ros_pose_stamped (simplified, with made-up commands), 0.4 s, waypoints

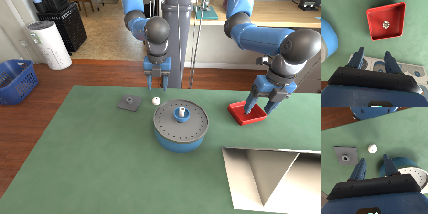R 407 -78 99, 0 0 -100, 1 100 0, 51. L 529 273 119, 0 -1 -100, 1 100 -1, 60. Base. Camera 915 -42 524, -68 -3 -73, -5 100 1
right_pose: {position: {x: 0.4072, y: -0.0776, z: 0.0990}, orientation: {x: 0.004, y: 1.000, z: 0.000, w: 0.001}}
right_gripper: {position: 0.0509}
left_pose: {position: {x: 0.5289, y: 0.2730, z: 0.1193}, orientation: {x: -0.003, y: -1.000, z: 0.003, w: 0.000}}
left_gripper: {position: 0.0597}
base: {forward: 0.0000, left: 0.0000, turn_left: 0.000}

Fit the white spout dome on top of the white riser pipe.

right_pose: {position: {x: 0.3987, y: -0.0833, z: 0.0135}, orientation: {x: 0.004, y: 1.000, z: -0.001, w: 0.000}}
left_pose: {position: {x: 0.5292, y: 0.2731, z: 0.1190}, orientation: {x: -0.003, y: -1.000, z: 0.003, w: 0.001}}
